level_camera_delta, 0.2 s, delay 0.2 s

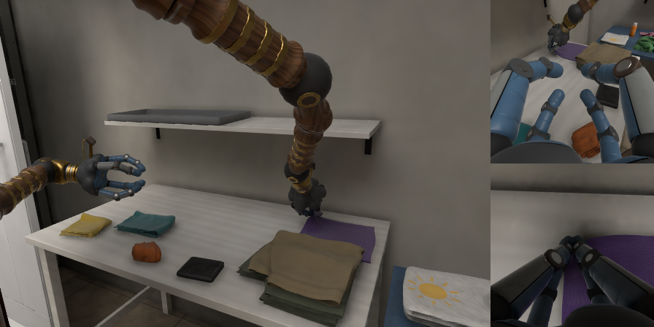R 243 494 1164, 32 74 59, 40 46 -79, 1, tips 0 -8 183, 9 1 183, 3 13 183, -12 0 181. L -350 296 996, 99 13 3, 11 -70 -70, 44, tips 0 32 179, 32 0 179, 0 -32 179, -32 0 179. Base. Camera 545, -1 25 97, 100 3 0

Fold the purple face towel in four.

R468482503499492494499t500524487i468499481m497469480r528500482 L500500500500500500501t500499500i500500500m500500500r500500500 B500500500
